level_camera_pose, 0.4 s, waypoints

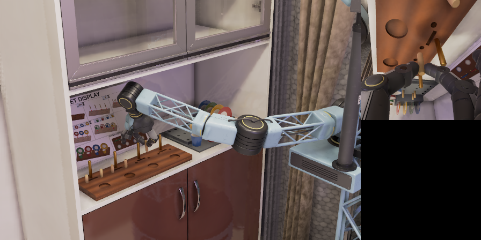R -154 854 1874, 14 89 44, -87 -10 48, 5, tips 0 -14 175, 30 95 176, 0 14 177, -30 95 176. Camera 970, 0 37 93, 100 1 0
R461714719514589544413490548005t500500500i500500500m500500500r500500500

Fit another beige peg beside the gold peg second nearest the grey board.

R450721715513594533415494552000t500519491m500469484
